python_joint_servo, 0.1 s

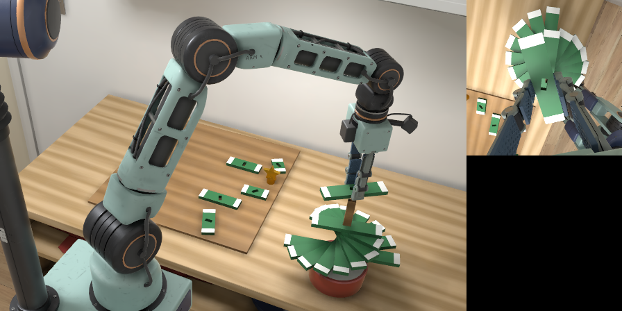R joints 24 24 -24 88 10 70 7, 412 -340 294, 1 0 -100, -84 -55 -1, 33. Torso joints 410. Base. Camera -583 -447 1105, 73 29 -61, 39 -92 4
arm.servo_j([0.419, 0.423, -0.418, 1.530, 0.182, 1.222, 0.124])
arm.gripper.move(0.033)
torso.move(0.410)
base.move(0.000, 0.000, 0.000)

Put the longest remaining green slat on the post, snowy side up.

arm.servo_j([0.425, 0.417, -0.418, 1.556, 0.180, 1.203, 0.105])
arm.gripper.move(0.023)
